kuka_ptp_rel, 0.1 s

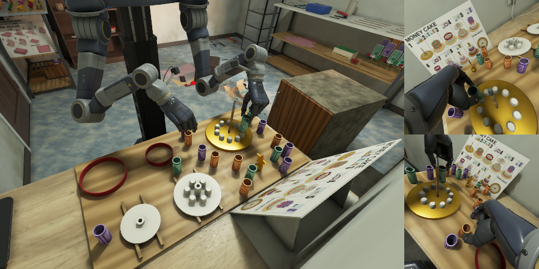R joints 35 36 -68 113 30 -80 34, 445 -16 111, -5 26 -97, 94 34 4, 29, tips 15 16 125, 15 77 126, 6 43 75, -10 40 66, -22 39 60. L joints 4 31 13 101 22 -99 -12, 526 204 135, -1 -26 -96, -99 17 -4, 13, tips 15 -27 124, 16 -64 125, 7 -45 63, -10 -43 56, -22 -41 51. Torso joints 522. Base. Camera 946 -282 607, -60 40 -69, 52 85 5

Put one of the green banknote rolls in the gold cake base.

R: PTP_REL {A1 0.75, A2 -1.18, A3 -0.85, A4 -0.39, A5 -0.83, A6 0.98, A7 -0.74}
R: GRIP(21.4)
R: SET_thumb({thumb_x 0.0, thumb_y 1.5, thumb_z 0.0})
R: SET_index({index_x -0.5, index_y -1.3, index_z 0.0})
R: SET_little({little_x 0.0, little_y 0.0, little_z -1.0})
L: PTP_REL {A1 -0.07, A2 -1.17, A3 0.08, A4 -0.38, A5 0.15, A6 1.43, A7 -0.55}
L: GRIP(0.0)
